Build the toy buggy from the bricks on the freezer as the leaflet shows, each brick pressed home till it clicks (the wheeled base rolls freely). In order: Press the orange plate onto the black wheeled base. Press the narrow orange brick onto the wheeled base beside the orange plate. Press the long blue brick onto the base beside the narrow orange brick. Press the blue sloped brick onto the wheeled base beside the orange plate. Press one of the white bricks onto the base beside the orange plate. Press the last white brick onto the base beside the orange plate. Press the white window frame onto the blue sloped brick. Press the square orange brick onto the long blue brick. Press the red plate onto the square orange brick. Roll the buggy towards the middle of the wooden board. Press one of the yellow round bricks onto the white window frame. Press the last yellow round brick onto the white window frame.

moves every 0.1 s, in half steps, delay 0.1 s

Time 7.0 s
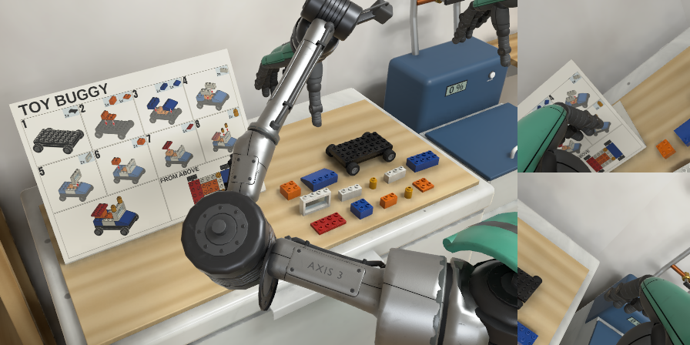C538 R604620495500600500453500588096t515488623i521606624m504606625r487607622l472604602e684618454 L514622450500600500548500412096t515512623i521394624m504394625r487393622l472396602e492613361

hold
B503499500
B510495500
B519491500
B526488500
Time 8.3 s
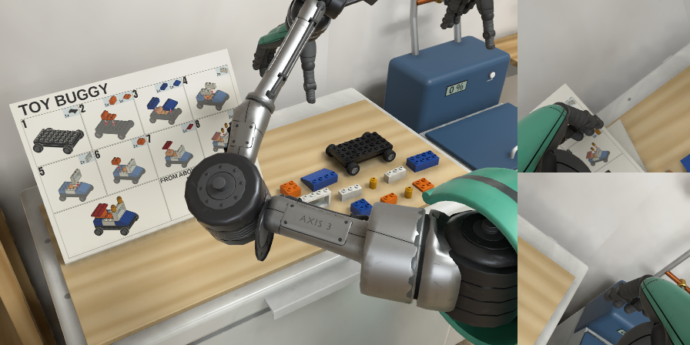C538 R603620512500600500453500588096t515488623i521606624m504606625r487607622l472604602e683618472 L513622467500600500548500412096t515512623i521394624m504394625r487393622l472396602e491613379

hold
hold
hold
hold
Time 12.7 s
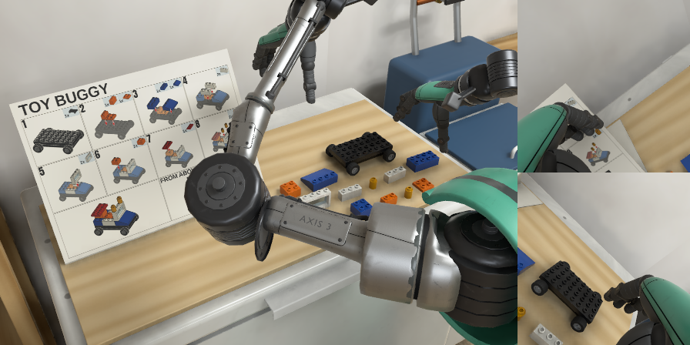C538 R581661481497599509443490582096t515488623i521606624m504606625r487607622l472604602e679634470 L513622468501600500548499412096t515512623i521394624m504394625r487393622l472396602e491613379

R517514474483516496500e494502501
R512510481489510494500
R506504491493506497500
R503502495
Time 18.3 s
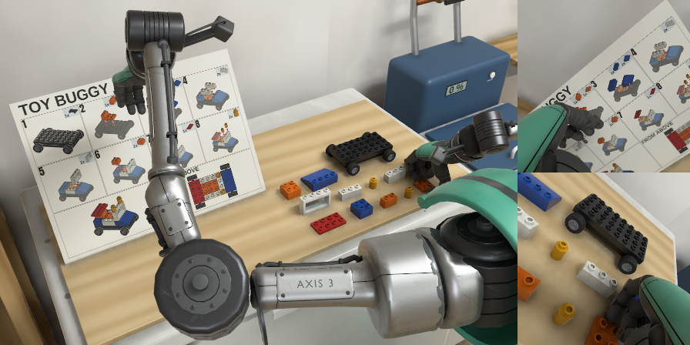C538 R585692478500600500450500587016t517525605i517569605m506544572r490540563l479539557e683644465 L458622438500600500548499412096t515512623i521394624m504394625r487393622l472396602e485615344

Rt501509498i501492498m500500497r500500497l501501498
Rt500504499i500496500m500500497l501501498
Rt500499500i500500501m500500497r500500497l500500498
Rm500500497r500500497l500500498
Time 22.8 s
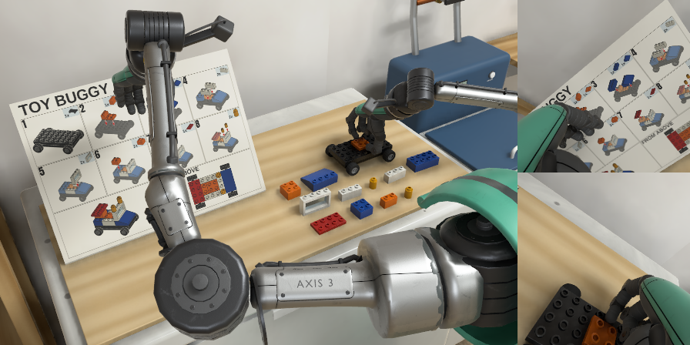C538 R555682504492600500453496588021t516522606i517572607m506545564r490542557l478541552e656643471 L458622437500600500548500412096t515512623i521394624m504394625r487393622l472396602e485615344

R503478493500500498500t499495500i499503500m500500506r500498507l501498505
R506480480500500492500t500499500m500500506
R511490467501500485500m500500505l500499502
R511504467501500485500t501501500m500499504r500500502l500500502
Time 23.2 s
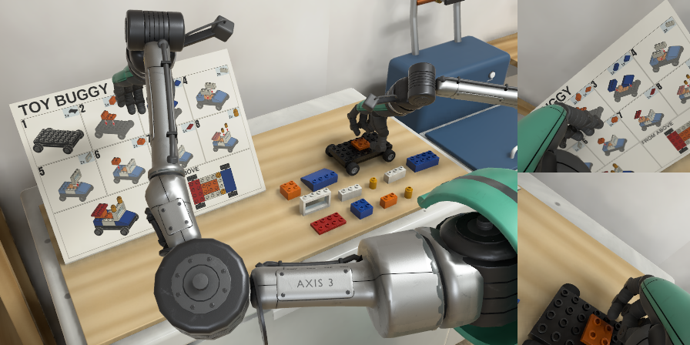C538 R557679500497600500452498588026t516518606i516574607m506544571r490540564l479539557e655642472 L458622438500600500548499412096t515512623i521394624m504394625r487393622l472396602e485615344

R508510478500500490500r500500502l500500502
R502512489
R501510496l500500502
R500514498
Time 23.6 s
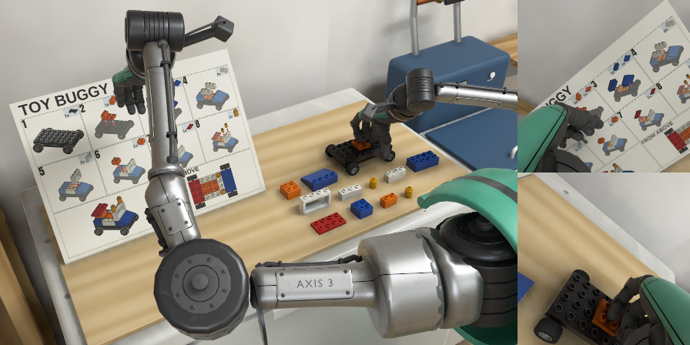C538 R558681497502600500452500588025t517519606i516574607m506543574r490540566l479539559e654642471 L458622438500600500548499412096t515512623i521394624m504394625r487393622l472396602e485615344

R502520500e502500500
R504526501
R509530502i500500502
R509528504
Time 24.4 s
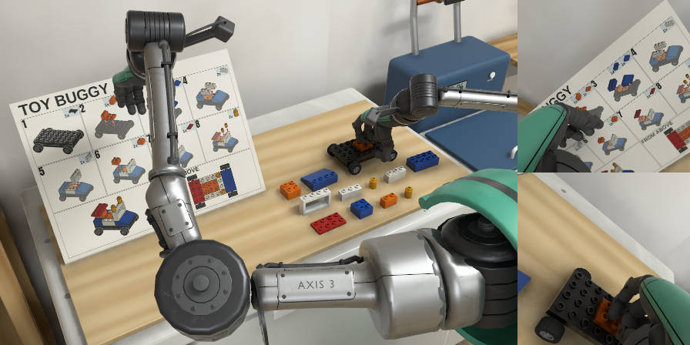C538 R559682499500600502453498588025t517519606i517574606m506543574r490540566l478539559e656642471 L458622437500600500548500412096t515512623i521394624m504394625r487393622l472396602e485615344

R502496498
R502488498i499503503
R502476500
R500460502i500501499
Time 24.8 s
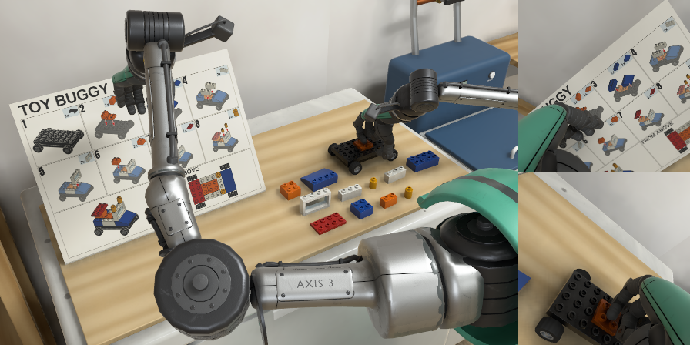C538 R560680498502600501452500588026t517519606i516576610m506543574r490540566l478539559e656641472 L458622437500600500548499412096t515512623i521394624m504394625r487393622l472396602e485615344

R500452500i501499498
R500458498i501498497
R502470500
R500484500
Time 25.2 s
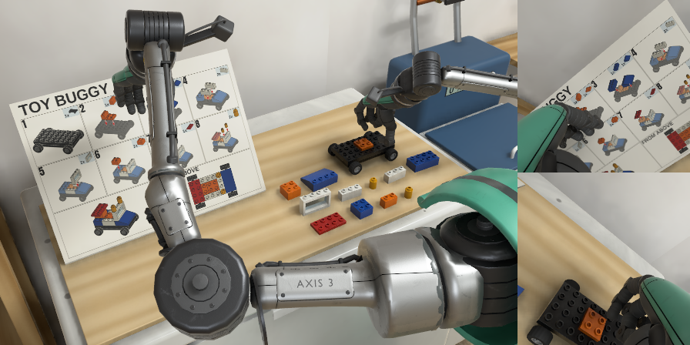C538 R560671498502600500452501588025t517519606i517575608m506543574r490540566l478539559e655638473 L458622437500600500548500412096t515512623i521394624m504394625r487393622l472396602e485615344

hold
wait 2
Rt500500501i499501502
Rt501496508i498507510
Rt501486516i498519517
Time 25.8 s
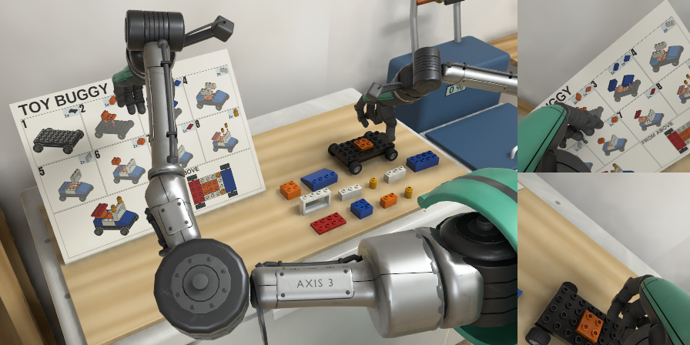C538 R560671498502600500452501588027t517518608i516577611m506543574r490540566l478539559e655638473 L458622437500600500548500412096t515512623i521394624m504394625r487393622l472396602e486615344

Rt500476516i499525514
Rt498474509i501519507
Ri501510501
Ri501505499
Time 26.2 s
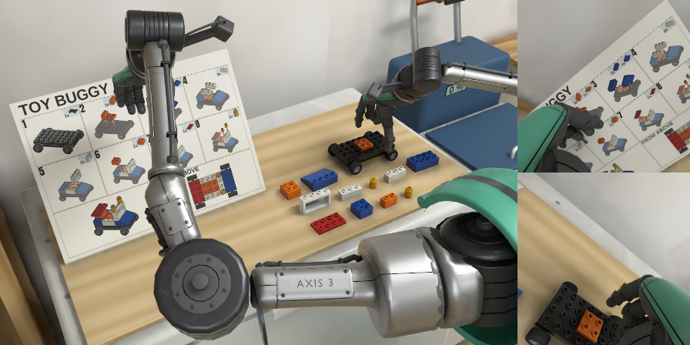C538 R560671498502600500452501588067t516491624i515603625m506543574r490540566l478539559e655638473 L458622437500600500548499412096t515512623i521394624m504394625r487393622l472396602e485615344

Rt499497499i500503499
hold
hold
R503500487500484500500t500507501i500497501
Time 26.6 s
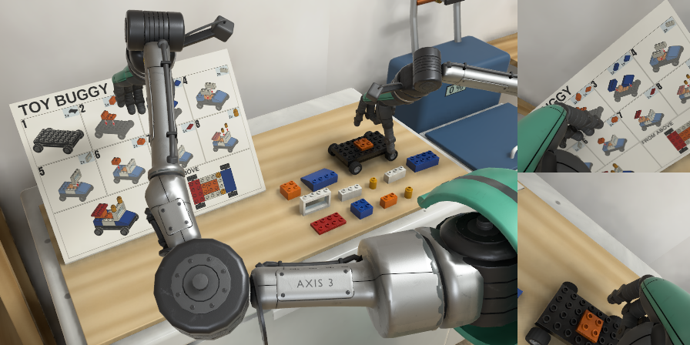C538 R560671498502600500452501588072t515488623i515606624m506543574r490540566l478539559e655638473 L458622437500600500548499412096t515512623i521394624m504394625r487393622l472396602e485615344

R504500472500464500500t500513502i500491502
R505500458500446500500t500516501i500489501e541494501
R508500449500432500500t500513500i500488500
R508500443500426500500t500511500i500489500
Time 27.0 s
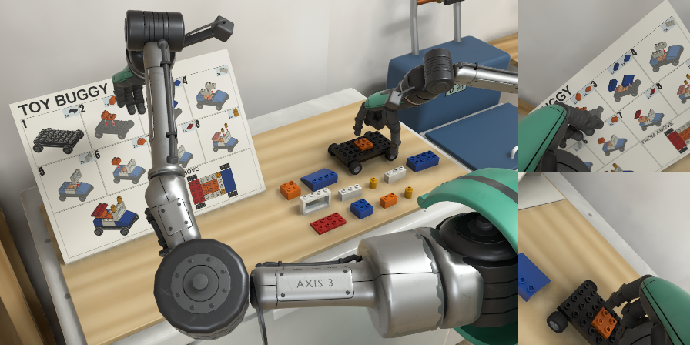C538 R561671490502600501424501565050t515504625i515593625m506543574r490540566l478539559e662637473 L458622437500600500548499412096t515512623i521394624m504394625r487393622l472396602e485615344

R508500441500424502500t500511500i500487500
R506500441500424502500t500509500i500487500
R506500441498422500500i500488500
R506502443498422500500t500503500i500495500
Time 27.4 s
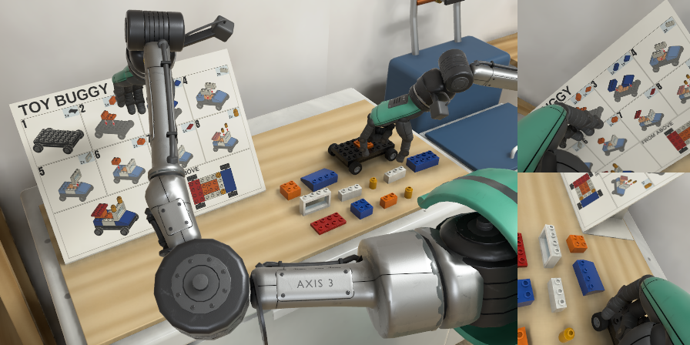C538 R562671478501600501401501515031t515515624i515578625m506543574r490540566l478539559e668637472 L458622437500600500548500412096t515512623i521394624m504394625r487393622l472396602e485615344

R506506443498424500500t500502500i500496500
R507520445500428500500t500502500
R506532450500432500500t500503500
R504538462498450500500t500507499i500493499
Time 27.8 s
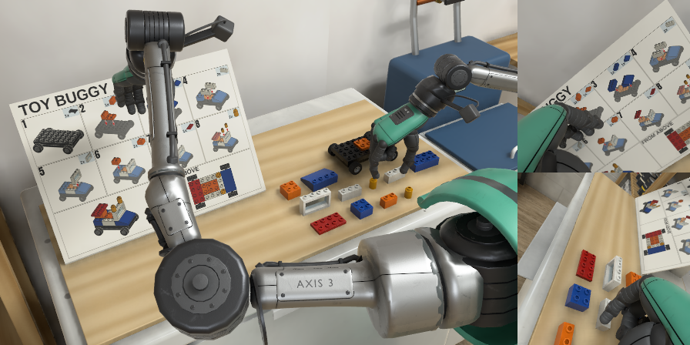C538 R563675467501600501407501463027t515517624i515575625m506543574r490540566l478539559e666640472 L458622437500600500548500412096t515512623i521394624m504394625r487393622l472396602e485615344

R503532477498468500500t500502500i499500500
R502520489i500501500
R501506496500496500500
hold
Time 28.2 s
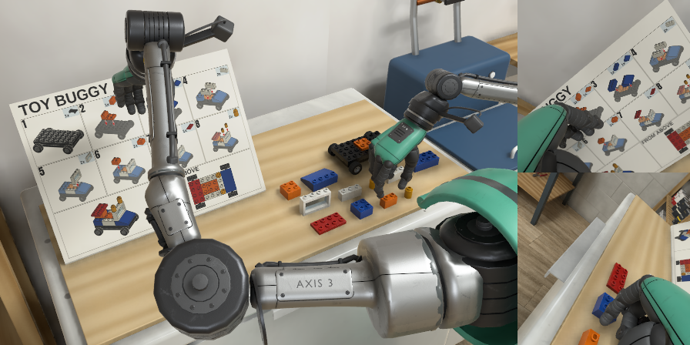C538 R564680463500600500414500450024t515519624i515574625m506543574r490540566l478539559e665642471 L458622438500600500548499412096t515512623i521394624m504394625r487393622l472396602e485615344

hold
R500510500
R500522500e504502499
R500526500500498500500
R500522502
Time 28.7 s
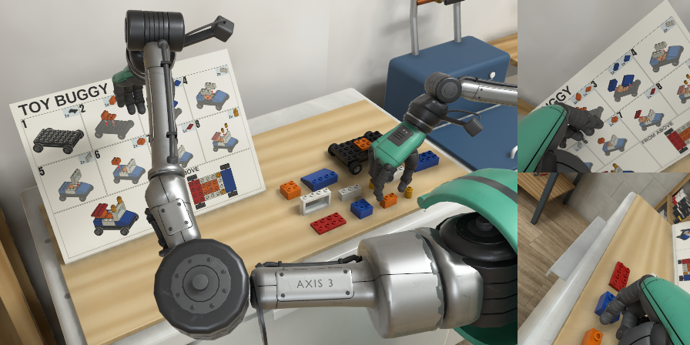C538 R564683463500600500414500450025t515519624i515574625m506543574r490540566l478539559e665643471 L458622437500600500548499412096t515512623i521394624m504394625r487393622l472396602e485615344

R500512500
hold
hold
Rt500503500i500498500
Rt500505500i500496500
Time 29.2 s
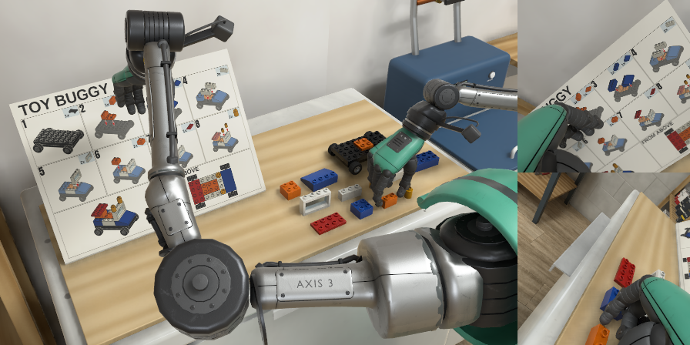C538 R564685463500600500414500449025t515519624i515574625m506543574r490540566l478539559e665643470 L458622437500600500548500412096t515512623i521394624m504394625r487393622l472396602e485615344

Ri500496500
Rt500505500i500496500
Rt500504500i500496500
Rt500504500i500496500
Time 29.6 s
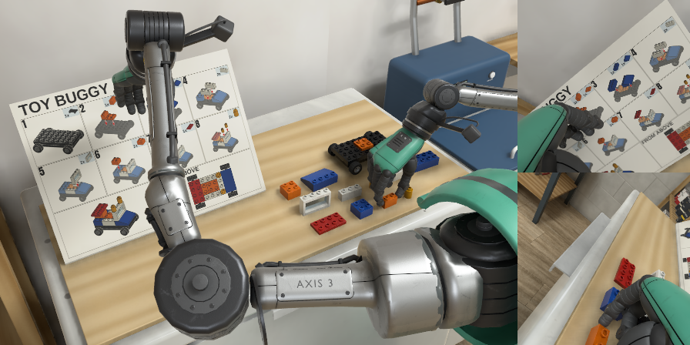C538 R563685463500600500414500449017t515525624i515570625m506543574r490540566l478539559e665643471 L458622437500600500548499412096t515512623i521394624m504394625r487393622l472396602e485615344

Rt500501500i500499500
Rt500507498i500493498m500500499r500500499l501500499
Rt501514496i502486496m500500497r500500497l501500497
Rt501518495i502482495
R500498500m500500497r500500497
R500484502500504500500t501518495m500500497r500500497l500500498
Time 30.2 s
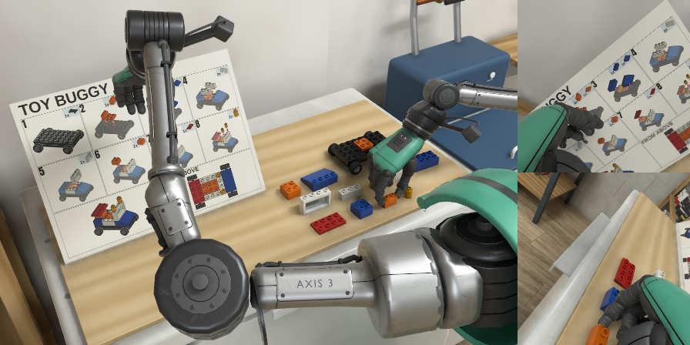C538 R564685463500600500414500449014t515527624i515568625m506543571r491540563l479539557e665643471 L458622438500600500548499412096t515512623i521394624m504394625r487393622l472396602e485615344

R498468509500510500500m500500497l500500498
R493458524500530500500t502518495m500500497r500500497l500501498
R486460540500550500500m500500497r500500497l500501498
R482470551500562500500
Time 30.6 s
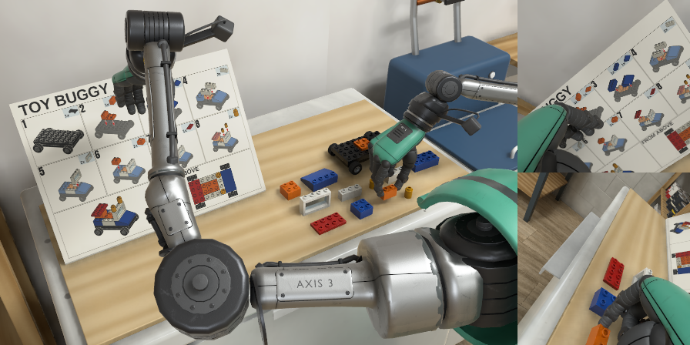C538 R562678467500600500407500463014t515527624i515568625m506543567r491540560l479540554e666640472 L458622437500600500548499412096t515512623i521394624m504394625r487393622l472396602e485615344

R479480556500568500500m500500497r499501498l500501498
R480486558500572500500
R480488558500572500500
R480488558500572500500m500501498r500501499l500501498e477490505
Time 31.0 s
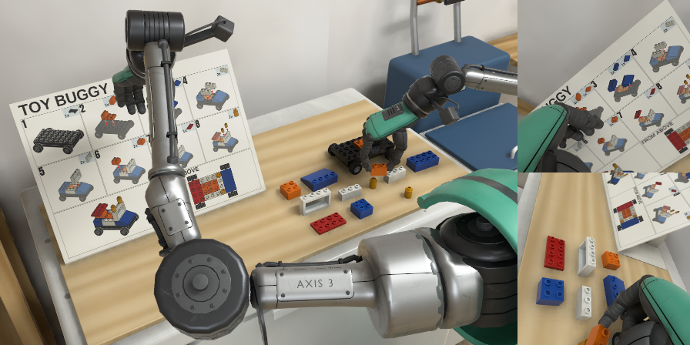C538 R558674479501600500401501512014t515527624i515568625m506543564r490541558l478541552e664639472 L458622438500600500548499412096t515512623i521394624m504394625r487393622l472396602e485615344

R480488559500572500500e466488505
R480488558502570500500
R480490558502570498500m500501500r500501499
R480492558500570498500
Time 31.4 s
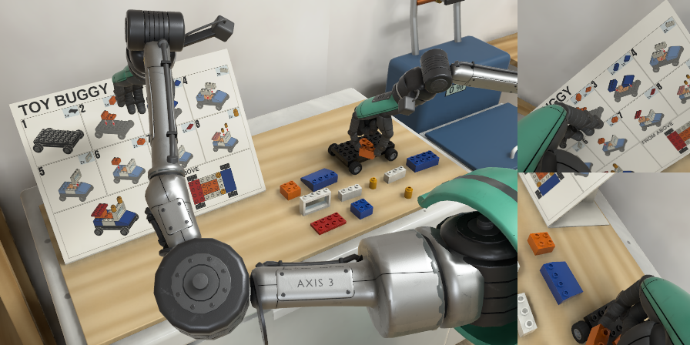C538 R554672491501600500420501560014t515527624i515568625m506544563r490542557l478542551e656637473 L458622437500600500548500412096t515512623i521394624m504394625r487393622l472396602e486615344

R481496555500566498500
R486508540502548500500
R492518520502528500500
R499516506502512498500
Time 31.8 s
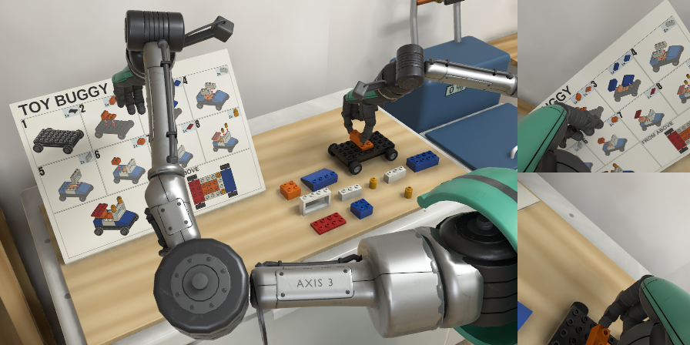C538 R551672501501600500450501587015t515527624i515568625m506545563r490542556l478542551e646637473 L458623438500600500548499412096t515512623i521394624m504394625r487393622l472396602e486615344

R500506502
hold
hold
R500502498502498502500
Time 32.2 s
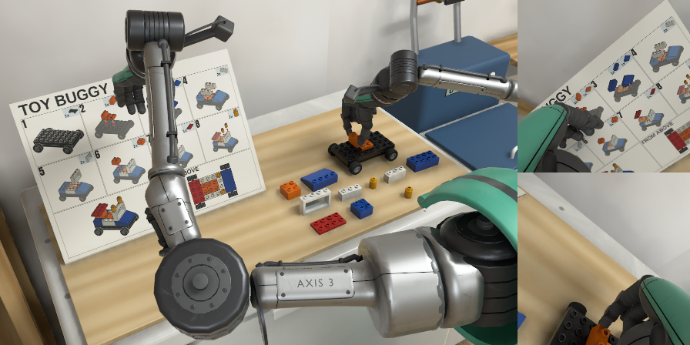C538 R551674502503600500453501588015t515527624i515568625m506545563r490542556l478542551e646638472 L458622437500600500548500412096t515512623i521394624m504394625r487393622l472396602e486615344

R499504496503498503500
R499508496502498502500
R500508498
R500508500
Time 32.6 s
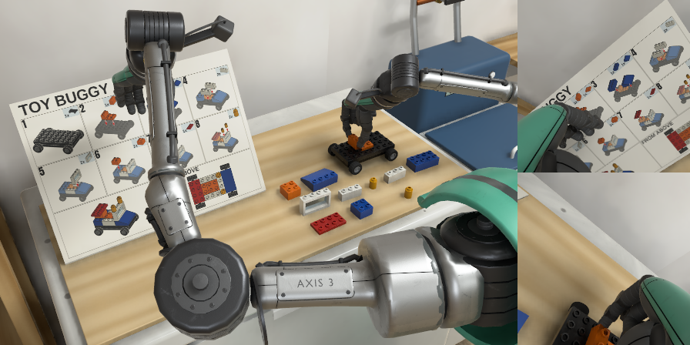C538 R550675501501600502452499588015t515527624i515568625m506545563r490542556l478542551e646638472 L458622437500600500548500412096t515512623i521394624m504394625r487393622l472396602e486615344

R500506502
R502504502
R502504502
R500506500
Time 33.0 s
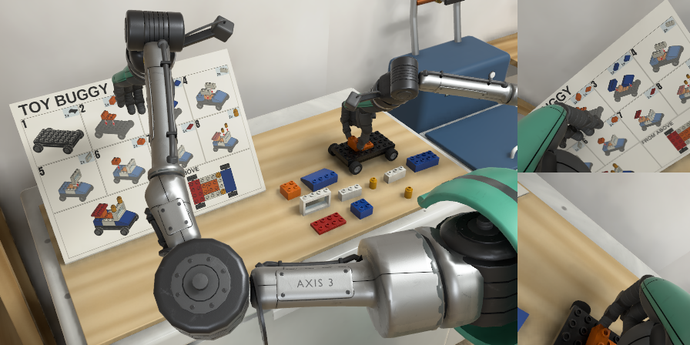C538 R551676502501600502452499588015t515527624i515568625m506545563r490542556l478542551e647639472 L458622437500600500548500412096t515512623i521394624m504394625r487393622l472396602e486615344

R500508500
hold
hold
hold
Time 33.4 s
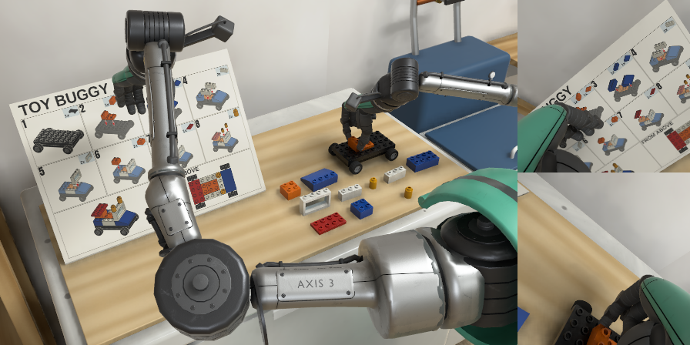C538 R551677502501600502452499588015t515527624i515568625m506545563r490542556l478542551e647639472 L458622437500600500548500412096t515512623i521394624m504394625r487393622l472396602e486615344

R500508500
R500510500
R500512500
R500512500
R500514500
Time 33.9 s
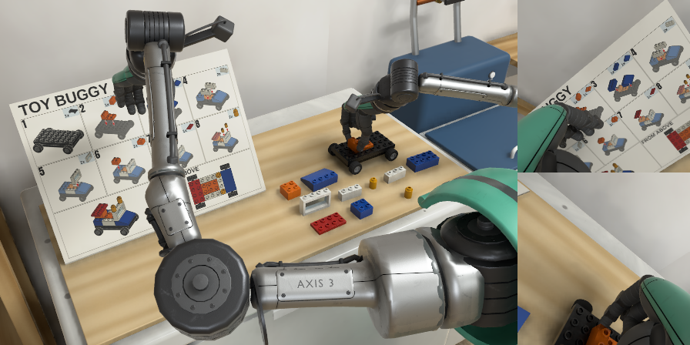C538 R551677501501600502452499588015t515527624i515568625m506545563r490542556l478542551e647640472 L458622437500600500548500412096t515512623i521394624m504394625r487393622l472396602e486615344

R500516502e502498502
hold
hold
hold
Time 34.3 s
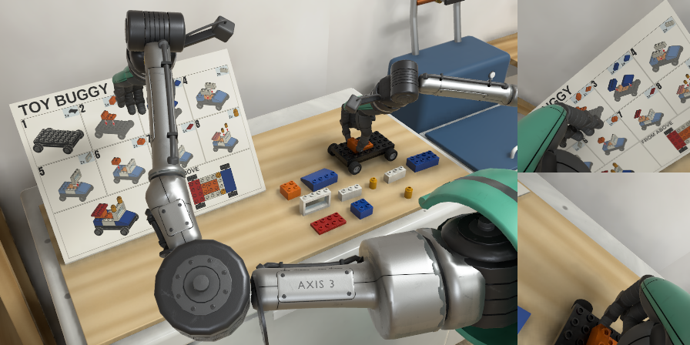C538 R550677501501600502452499588014t515527624i515568625m506545563r490542556l478542551e647639472 L459622437500600500548500412096t515512623i521394624m504394625r487393622l472396602e486615344

R502508502t500509498i501491498
R502502502t500501500i500500501
R500500500t500499500i500501500
Rt500498500i500501500
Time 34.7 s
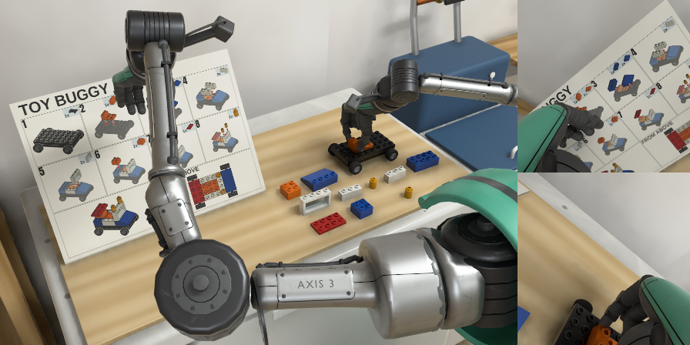C538 R551677502501600502452499588016t515526624i515569625m506545563r490542556l478542551e647639472 L458622437500600500548500412096t515512623i521394624m504394625r487393622l472396602e485615344

Rt500498500i500502500
R502498500t500498500i500503500
R500480500t500497500i500504500
R500460500498500502500t500496500i500502500m500499503r500499502l500499502
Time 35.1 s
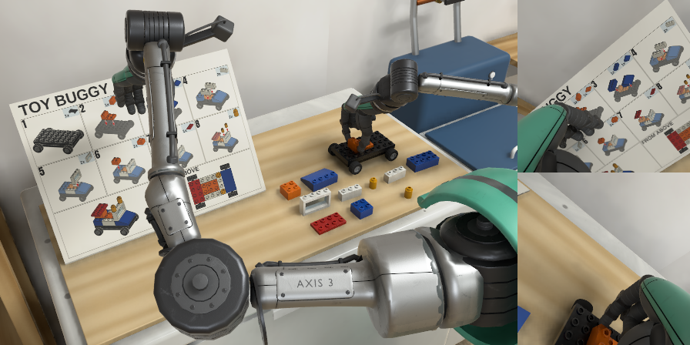C538 R551677501502600502452499588020t515524624i515572625m506545563r490542556l478542551e647638472 L458622437500600500548500412096t515512623i521394624m504394625r487393622l472396602e485615344

R500452500i500502500m500500506r500499504l500499503
R502456500498500500500t500497500m500500506l501498506
R500474500498500500500m500500506r500499506l500499503
R500490500m500499505
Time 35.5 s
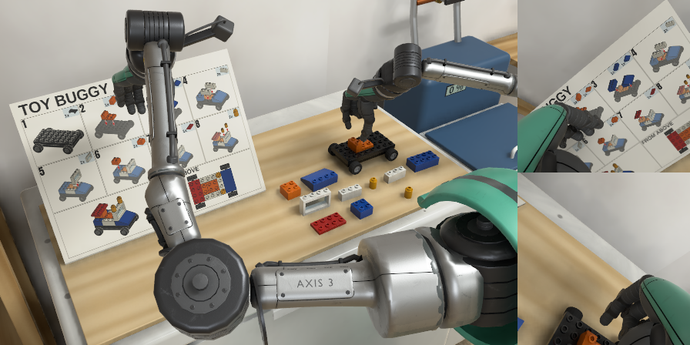C538 R551668501500600500452500588025t515520624i515574625m506545569r490541560l478540555e646635473 L458622437500600500548500412096t515512623i521394624m504394625r487393622l472396602e486615344

Rm500499504r500499505l500500502
Rm500500502r500500502
Rm500500501r500500502
Rt500497501i501505501m500500505l501499501
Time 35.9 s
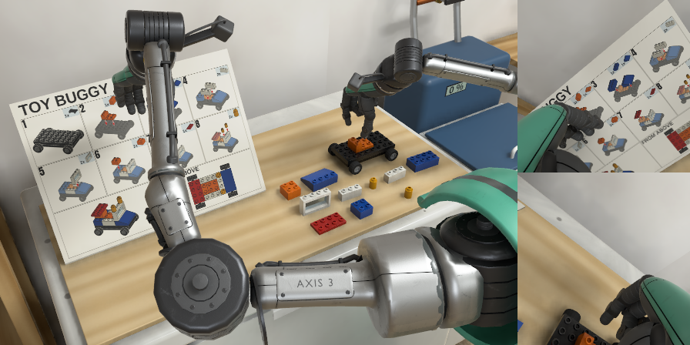C538 R551668502500600500452500588025t515519624i515574625m506544573r490540565l478540557e646635473 L458622438500600500548499412096t515512623i521394624m504394625r487393622l472396602e485615344

Rt500487502i502513502m499503522
Rt500477501i505523501m498524543
Rt501473498i506523499m499555546l500500502
Ri506518497m500554530
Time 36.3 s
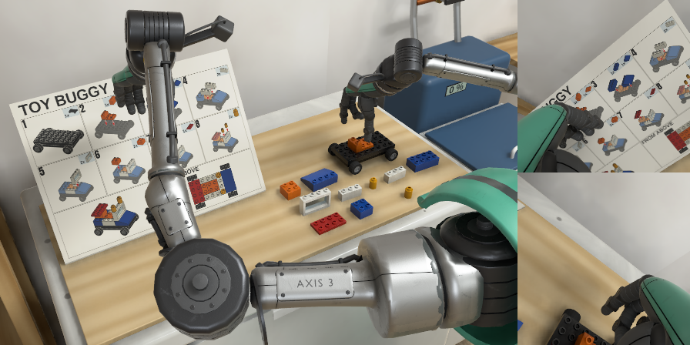C538 R551668502500600500452500588068t515498626i519597627m504564616r490540566l479539558e646635473 L458622437500600500548499412096t515512623i521394624m504394625r487393622l472396602e485615344

Ri505509497m502540509
Rt500496499m502518500
hold
R502498500500498500500t500502501i500499500m500496500
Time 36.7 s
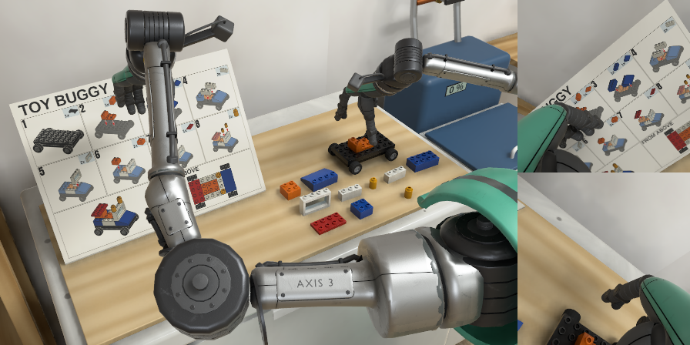C538 R551668502500600500452500588096t515488623i524602626m506605626r490540566l479539560e646635473 L458622437500600500548499412096t515512623i521394624m504394625r487393622l472396602e485615344

R514498497500484500500t500508501i500494500m500489500
R528500496500468500500t500512502i500491500m500489500
R546502494502450500500t500513501m500496500
R558502494502436500500i500499499m500495500e590496501
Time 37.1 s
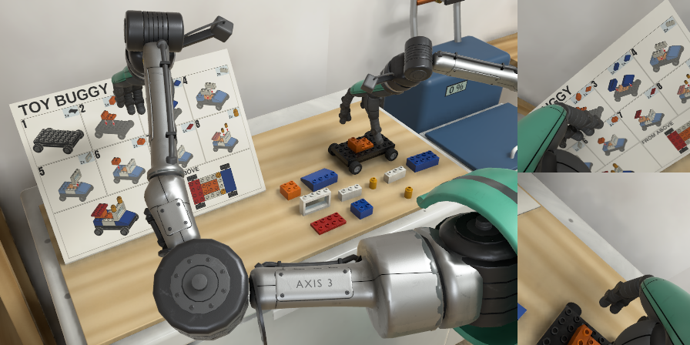C538 R556668501501600500434500575080t515499626i523592626m506595626r490540566l479539560e655636474 L458622437500600500548499412096t515512623i521394624m504394625r487393622l472396602e485615344

R564500493500428500500i500498500
R566500492500426500500t500501500i500496500m500494499r500500499l500500499
R566500492500424502500t500497499i500499500m500499500r499500500l501500500
R566502492500424500500t500503500i500499500m500498500
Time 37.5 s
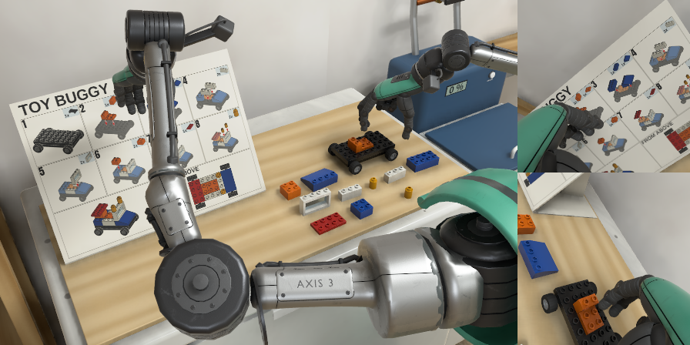C538 R569668499500600501405500531072t515503626i523590626m506590625r490540565l479539559e673635472 L458622438500600500548500412096t515512623i521394624m504394625r487393622l472396602e485615344

R564504495500426500500t500519499i500493501m500491500r500500498l500500498
R564514495500426500500t500500499i500500499m500501500r500500501l500500501
R560532493500432500500i500501499m500502500r500500501l500500501
R552550495500440498500l500500501
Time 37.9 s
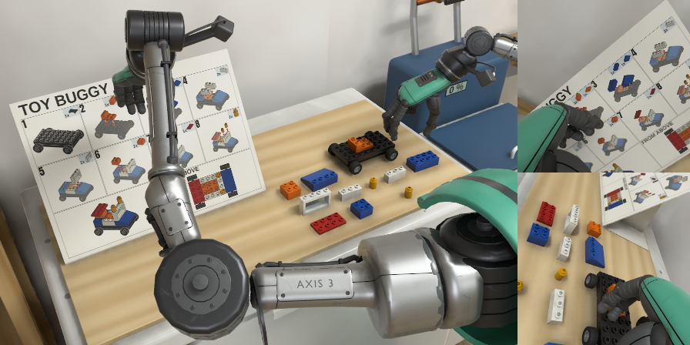C538 R583671497499600501402500479066t515508625i523589625m506589625r490540566l479539560e680636470 L458622437500600500548500412096t515512623i521394624m504394625r487393622l472396602e485615344

R536550496500458498500m500502500
R520538498500474498500
R508520498
hold
